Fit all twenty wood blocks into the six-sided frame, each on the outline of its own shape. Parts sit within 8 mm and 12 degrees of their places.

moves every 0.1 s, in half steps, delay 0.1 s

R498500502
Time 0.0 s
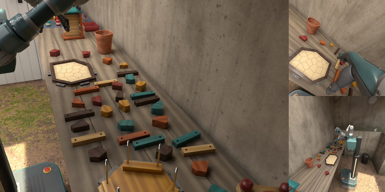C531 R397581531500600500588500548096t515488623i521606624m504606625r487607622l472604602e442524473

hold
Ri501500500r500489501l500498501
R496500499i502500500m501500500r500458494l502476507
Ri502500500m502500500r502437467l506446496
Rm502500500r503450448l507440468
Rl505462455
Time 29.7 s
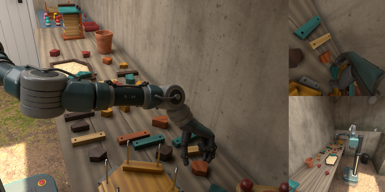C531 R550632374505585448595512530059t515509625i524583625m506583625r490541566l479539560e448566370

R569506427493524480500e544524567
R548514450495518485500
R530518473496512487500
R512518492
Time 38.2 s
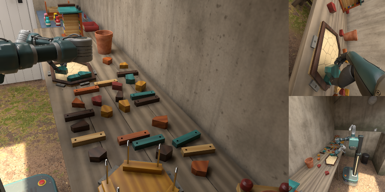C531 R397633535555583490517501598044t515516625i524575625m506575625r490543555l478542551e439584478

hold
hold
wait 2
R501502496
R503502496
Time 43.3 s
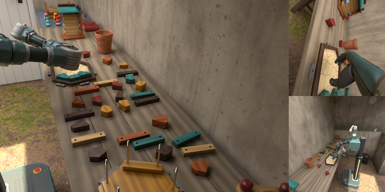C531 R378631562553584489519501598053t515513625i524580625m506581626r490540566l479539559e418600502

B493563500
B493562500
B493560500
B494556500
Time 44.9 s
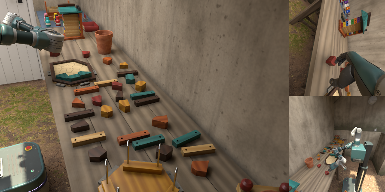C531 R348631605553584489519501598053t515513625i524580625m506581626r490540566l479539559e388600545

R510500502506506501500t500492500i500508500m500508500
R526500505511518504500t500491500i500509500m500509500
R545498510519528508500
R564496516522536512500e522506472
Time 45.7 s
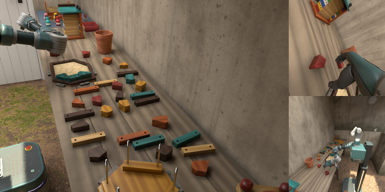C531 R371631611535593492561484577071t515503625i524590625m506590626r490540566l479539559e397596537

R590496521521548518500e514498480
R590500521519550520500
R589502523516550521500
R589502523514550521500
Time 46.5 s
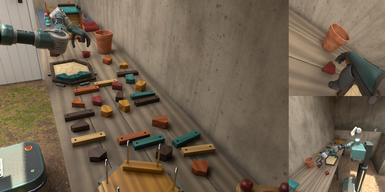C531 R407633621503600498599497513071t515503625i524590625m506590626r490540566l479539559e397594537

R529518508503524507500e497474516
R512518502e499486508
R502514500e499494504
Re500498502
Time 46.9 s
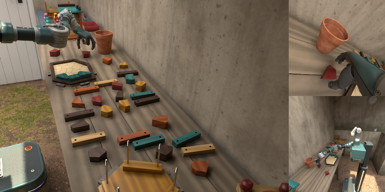C531 R411636622500600499600500503071t515503625i524590625m506590626r490540566l479539559e397590539

R498502500
hold
hold
R496506501t500502500i500495500m500495500e500496502
R496514501e500496502
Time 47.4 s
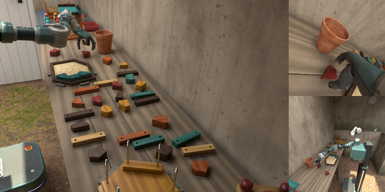C531 R411637622500600499600500503070t515504625i524588625m506589626r490540566l479539559e397590539

R496524501i500495500m500495500e500494502
R496528499502500500500t500502500i500495500m500495500e500502500
R496524499i500495500m500495500
R498518498t500502500i500495500m500495500
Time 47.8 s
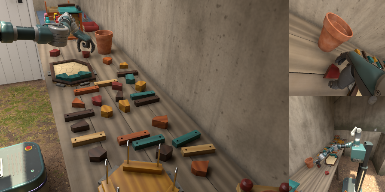C531 R411643622500600500600500503061t515506625i524581625m506582626r490540566l479539559e397590539

R498510500t500503500i500495500m500495500
Ri500495500m500494500
Rt500503500i500495500m500494500
Rt500503500i500495500m500494500
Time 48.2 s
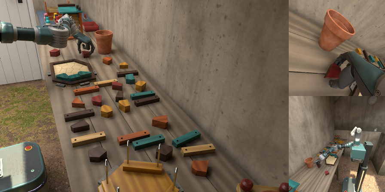C531 R411644622500600500600500503051t515509625i524575625m506575626r490540566l479539559e397591539

Rt500503500i500495500m500494500
Rt500504500i500495500m500494500
Rt500500499i500495500m500494500
Rt500504499i500499499m500499499
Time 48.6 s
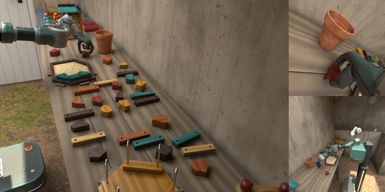C531 R411644622500600500600500503045t515510625i524570626m506569626r490540566l479539559e397591539

Rt501509499i500498499m500498498r500500498l500501498
Rt501513499i500497499m500498498r500500497l501500497
Rt501511500m500496499r500500497l501500497
Rt500511499i499493499m500494499r500500497l501500497
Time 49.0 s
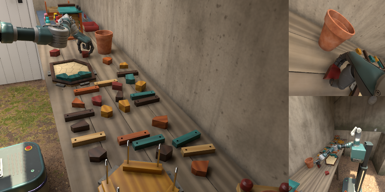C531 R411644622500600500600500503043t515512624i524571625m506569625r490540563l479539557e397591539

Rr500500497
Rr500500497l500500498
Rr500500497l500500498
hold
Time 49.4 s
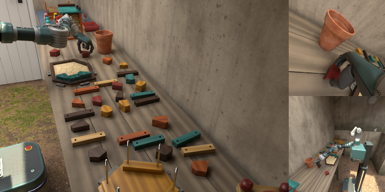C531 R411644622500600500600500503043t515512624i524570625m506568626r490540559l479539554e397591539

R498498498t501512499r500501498l500501498
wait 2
Rr500501499l500501499
hold
R498492500
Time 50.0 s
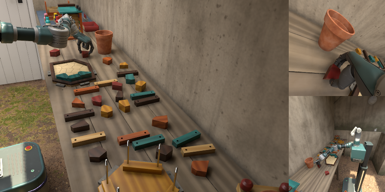C531 R411644622500600500600500503043t515512624i524570625m506568626r490541557l478541552e397591538

R498480500r499501499l500501499
R498462498500496498500
R497448493500490498500
R501440484500476500500
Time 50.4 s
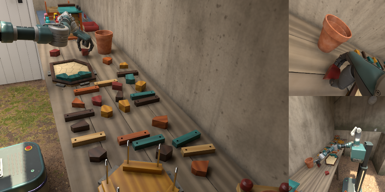C531 R411637622500600500600500507043t515512624i524570625m506568626r490542556l478542551e398588537

R503444472500460500500e538470448
R505458460500448500500e547472423
R507478452500440500500
R510490447498438500500
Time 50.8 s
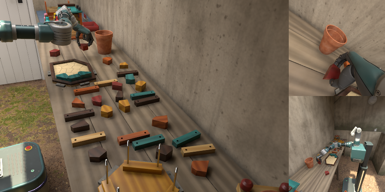C531 R412628614500600500591500541043t515512624i524570625m506568626r490542556l478542551e407583522

R510496447500436500500
R508496449500436502500
R508496449500436500500
R508496449500438500500e512496413
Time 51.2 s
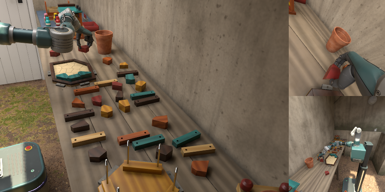C531 R414628603500600500563500578043t515512624i524570625m506568626r490542556l478542551e413584502

R508498447500438500500e507494418
R508498449500436500500
R508498449500436500500
R508498449500436500500
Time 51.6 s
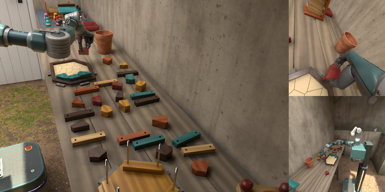C531 R416627591500600500522500598043t515512624i524570625m506568626r490542556l478542551e414583486

R508498449500436500500
R508500449500436500500
R508500449498436500500
R508502449498436500500
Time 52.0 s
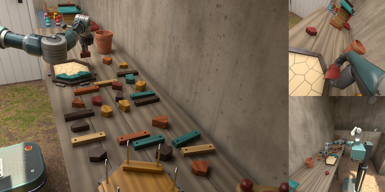C531 R418627580500600499476501597043t515512624i524570625m506568626r490542556l478542551e413585478

R506500448500436500500
R506502448500434500500e500504502
R506502448500434500500e501498506
R508502449498436500500
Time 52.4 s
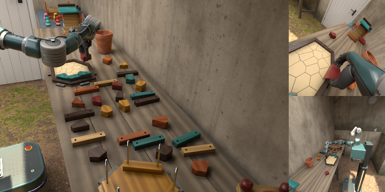C531 R420628570499600500439500579043t515512624i524570625m506568626r490542556l478542551e412587477

R508502449498436498500
R506502448498436498500
R506502448498436500500
R507502450498438500500
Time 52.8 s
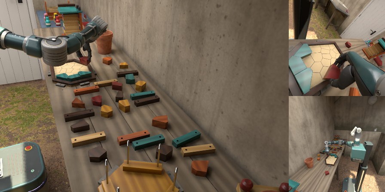C531 R422628558500600500408500538043t515512624i524570625m506568626r490542556l478542551e413587480

R506502456498440500500
R504506466498448500500e501492514
R502510478498462498500e504486513
R500510488498478498500e503486507
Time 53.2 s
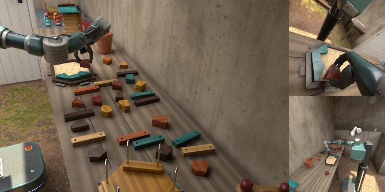C531 R424630550499600499400499503043t515512624i524570625m506568626r490542556l478542551e413585483

R497510495e502490502
R496508499498498500500e501494504
hold
hold
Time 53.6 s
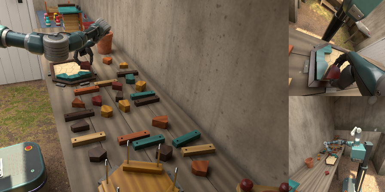C531 R424631549500600499400500498043t515512624i524570625m506568626r490542556l478542551e413583483

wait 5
R498508502
R498518502
R496522499
R496518497502500500500
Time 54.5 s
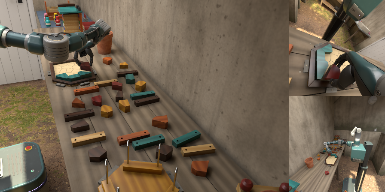C531 R424634549500600499400500498043t515512624i524570625m506568626r490542556l478542551e413585483

R496516497
R498516500
R498516500
R498514500
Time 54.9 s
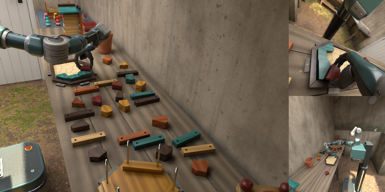C531 R424638549499600499400499498043t515512624i524570625m506568626r490542556l478542551e413587483

R498514500
R498512502
R496512501
R496508501
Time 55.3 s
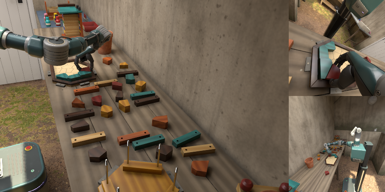C531 R424640549499600499400499498043t515512624i524570625m506568626r490542556l478542551e413588483

R498504500
hold
hold
hold
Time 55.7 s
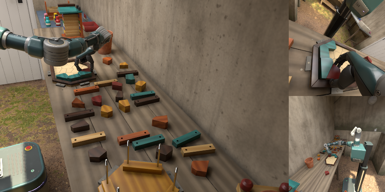C531 R424642549499600499400499498043t515512624i524570625m506568626r490542556l478542551e413589483

R496498501500498500500t501506500i500497500m500497499
Rt501500500i500499500m500499500
Rt500499500i500501500m500501500
Rt499499500i500502500m500502500
Rt499499500i500503500m500503500
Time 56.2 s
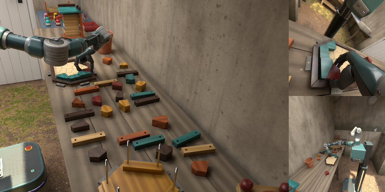C531 R424642549499600499400499497046t515510624i524572626m506570626r490542556l478542551e413589483

R498494502t500498500i500503500m500503500
R498486502t500494500i500511500m500512500r500500503l500499503
R496474497t500496500m500513500r500499504
R498462487500498498500t500499500r501497504l501498506e504478491
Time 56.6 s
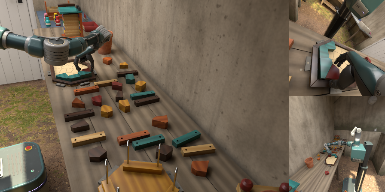C531 R424639549499600500400499497061t515505624i524581626m506581626r490542559l478541553e413588483

R499456473500494500500t500503500r500499505l501499503
R502464445498486500500t500504500r500500504l500500503e500468465
R506476416498478500500r500501503l500500502e495462442
R509486386500474500500r500500502e490456425
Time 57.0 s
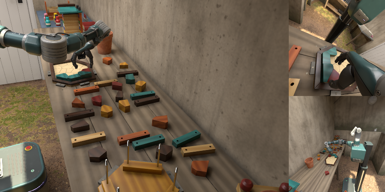C531 R425632538500600499401500488060t515509624i524583626m506584626r490541564l478540557e413581475

R508492369500472500500r500500502e482454413
R510496361500472500500l501500501e474458410
R510498359500470500500r500500501
R510500359498470500500
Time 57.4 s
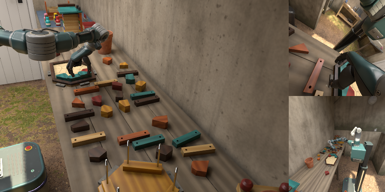C531 R427631509500600500405500468060t515509624i524583626m506584626r490541566l479540559e407573455

R509504363498470500500l500499501
R510506374498472500500
R509508390498474500500
R505514421498480500500
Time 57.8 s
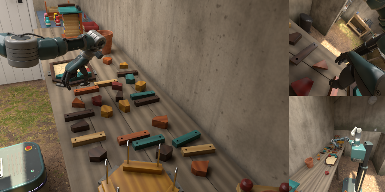C531 R429632482499600500414500449060t515509624i524583626m506584626r490540566l479539559e398572439

R503520452498486500500
R502522478
R499516494498498500500
R498508502
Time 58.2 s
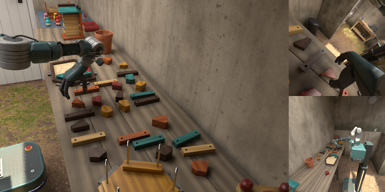C531 R430636476499600500417499444060t515509624i524583626m506585626r490540566l479539560e395572437

R498502502
hold
hold
R496508501500504500500t500503500i500498500m500497500
R496516501500508500500t500505500i500495500m500495500
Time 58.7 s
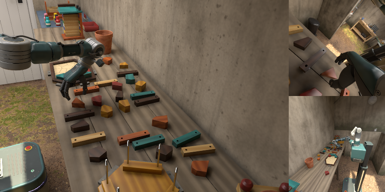C531 R430637476499600499417499444060t515509624i524583626m506584626r490540566l479539559e396573437

R496526501498508500500t500505500m500495500
R497532504498508498500t500505500i500495500m500494500
R497530504t500504500i500495500m500494500
R498522502500502500500t500504500i500494500m500494500e507488505
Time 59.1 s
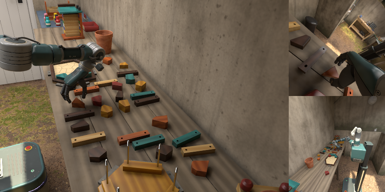C531 R429642476499600499414499448049t515514624i524578626m506579626r490540566l479539560e396574437

R496510499t500504500i500494500m500494500e507486505
Rt500504500i500494500m500494500e502494502
Rt500504500i500494500m500494500
R498498502t500504500i500494500m500494500
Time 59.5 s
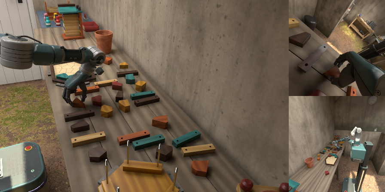C531 R429645476499600499414498449035t515520624i524570626m506570626r490540566l479539560e397573438

Rt500499500i500494500m500499500
Rt500503500i500498500m500498499
Rt500508499i499498499m500496498r500500499l500500499
Rt501510498r500500497l501500497
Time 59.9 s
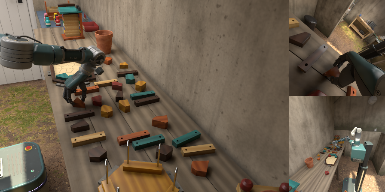C531 R429645476499600499414499449033t515519625i524566626m506568626r490540566l479539559e397573438

Rt501510499i499496499m500495499
Rr500500497l501501497
Rt500509499r500500497l501500498
Rt500509498i499495499m500494498l500500498
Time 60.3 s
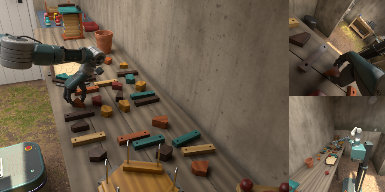C531 R429645476499600499414499449031t515521625i524566626m506567626r490540563l479539556e397573438

Rr500500497l500500498
R498496500l500501498
R496486499t500510498r500501497l500501498
R495472503
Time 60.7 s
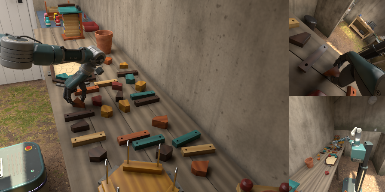C531 R429644476499600499414499449031t515521624i524566626m506567626r490540559l479540553e397573438

R494454511
R491440525500498500500r499501499l500501499
R486438552500494500500
R479446579500492500500e526478537
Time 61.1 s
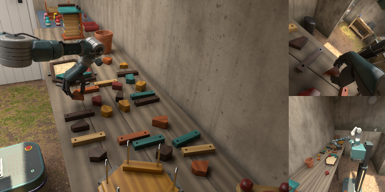C531 R428633481499600499415499448031t515521624i524566626m506567626r490542557l478541552e397570439

R472462605500490500500e536480556
R469478620500490500500e542480571
R466490626500490500500e543474585
R466492628500490500500t500511498r500501499e541474597
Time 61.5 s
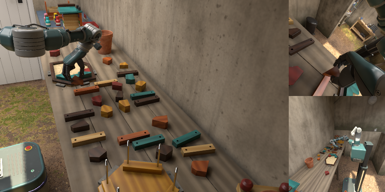C531 R423628502499600499418499442031t515521624i524566626m506567626r490542557l478541552e404567449

R466494626500490500500t500512498i500495499m500494498e536484602
R466496626500490500500r500501499e531496608
R466500628502490500500e524498612
R466500628502490500500m500493498l500501499e517504617
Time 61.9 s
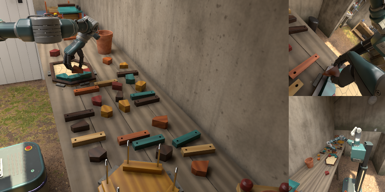C531 R416627532499600498424498436030t515521624i524565626m506567626r490543556l478541552e413563477

R466502628502490500500e508508620
R466504626500490500500e499512624
R466506626500490500500e489510626
R467508624502490500500e479512622
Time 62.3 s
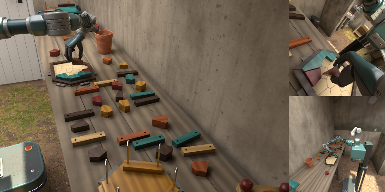C531 R410628559499600498429498430030t515521624i525565626m506567626r490543556l478542551e413564504

R468518614502490500500e472520617
R473526599502490498500e467522600
R481534570500492498500
R488536541
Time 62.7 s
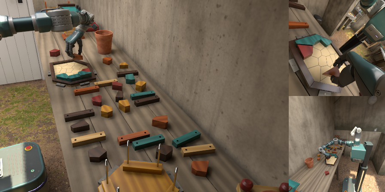C531 R405634580499600498433498425030t515521624i525565626m506567626r490543556l478542551e407569525

R495530517
R497522506
R498512502
hold
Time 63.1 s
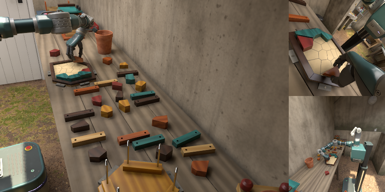C531 R404639582499600498434498425030t515521624i525565626m506567626r490543556l478542551e405572528

R498498500
hold
hold
hold
R498506500
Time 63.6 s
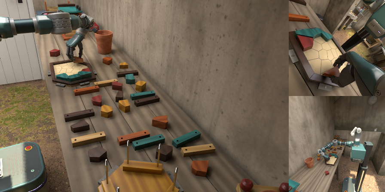C531 R404639582499600498434498425030t515521624i525565626m506567626r490543556l478542551e405572528

R498512500
R498514502
R496512501
R496512499
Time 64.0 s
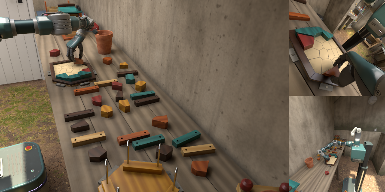C531 R404641582499600498434498425030t515521624i525565626m506567626r490543556l478542551e405574529

R498512500
Rt501511498
hold
hold
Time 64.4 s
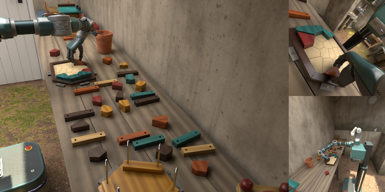C531 R405643582499600498434498425030t515521624i525565626m506567626r490543556l478542551e405575529

R496498499500502500500t500509499i499496499m500495499
Rt500503500i500499500m500498500
Rt500499500i500501500m500501500
Rt500499500i500501500
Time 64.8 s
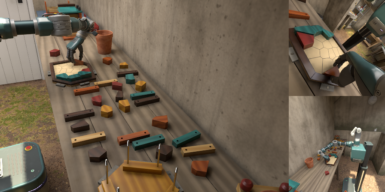C531 R404643582499600498433498426032t515520625i525566626m506568627r490543556l478542551e405575529

R498498502t500498500i500502500m500502500
R498496502t500498500i500503500m500503500
R498486500t500495499i500507499m500508499r500499501l500499501
R498474498t500491499i499513499m500511499r500497503l501497503
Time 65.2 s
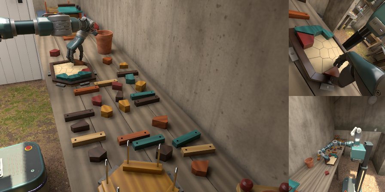C531 R404642582499600498433498426039t515517625i525570626m506572626r490542556l478542551e405574529

R500460490500504500500t500491500i499514500m500512500r500498506l500499503
R502452476500510500500t500495500i499509500m500507500l501499505e513470472
R512456449500520500500t500499500r500500503l501499504e524466437
R519468422500530500500r500500502l500500502e533476413
